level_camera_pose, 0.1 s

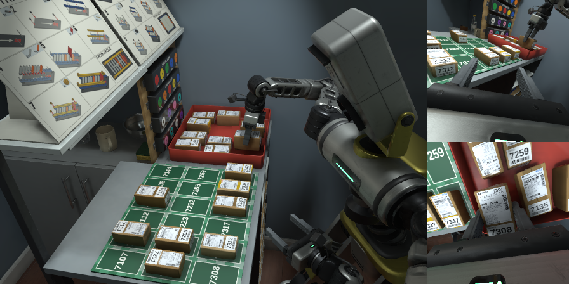R 93 684 1078, -17 98 4, 23 0 97, 52. L 153 704 659, -54 0 84, 84 0 54, 76. Base. Camera 783, -3 54 84, 100 5 0
R523671520483598504523500597052 L538676415446500584584500554076 B500500500

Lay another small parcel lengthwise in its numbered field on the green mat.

R523668519483598504523500597046
